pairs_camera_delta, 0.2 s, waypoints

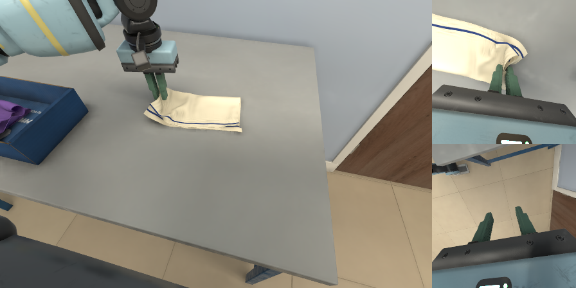R 355 12 264, 0 61 79, 25 -77 59, 46. L -139 -125 494, 1 62 79, -100 -5 5, 9. Base. Head 14 52. Camera 367, 0 -62 -79

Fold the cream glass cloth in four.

R: position x=+0 y=+0 z=+0 | L: position x=+19 y=-10 z=-16 rotation rx=+0.6 ry=-5.1 rz=+4.8 grip=-4 | base forward=+0 left=+0 turn_left=+0.0
